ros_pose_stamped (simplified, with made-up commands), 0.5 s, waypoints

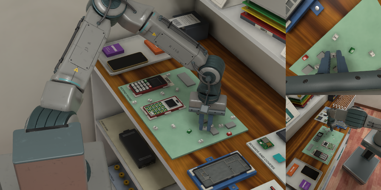R 234 -464 48, 0 0 -100, 36 93 0, 13. Base. Camera -818 -54 1094, 76 -15 -64, -19 -98 0
pose: {position: {x: 0.2338, y: -0.4640, z: 0.0478}, orientation: {x: -0.183, y: -0.983, z: 0.000, w: 0.000}}
gripper: {position: 0.0132}
base: {forward: 0.0000, left: 0.0000, turn_left: 0.000}

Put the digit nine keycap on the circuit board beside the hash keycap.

pose: {position: {x: 0.2912, y: -0.4037, z: 0.0517}, orientation: {x: 0.317, y: -0.948, z: -0.002, w: -0.001}}
gripper: {position: 0.0109}
